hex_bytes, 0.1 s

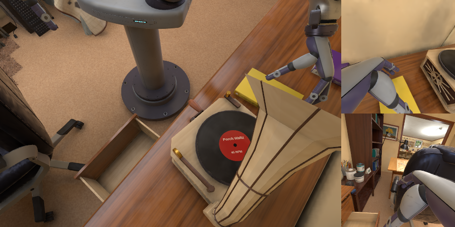R -359 310 360, 11 87 -48, -82 -19 -54, 106, tips 16 -12 136, 28 115 137, 6 116 138, -18 116 134. L 304 483 283, -52 81 -28, -69 -21 69, 106, tips 16 11 136, 28 -114 138, 6 -114 138, -18 -115 134. Camera 1320, -5 91 42, 100 5 0

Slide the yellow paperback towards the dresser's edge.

8008008008008008000008008008008008008008008008008008008007C47D5854800800800017800800800800800800800800800800800800
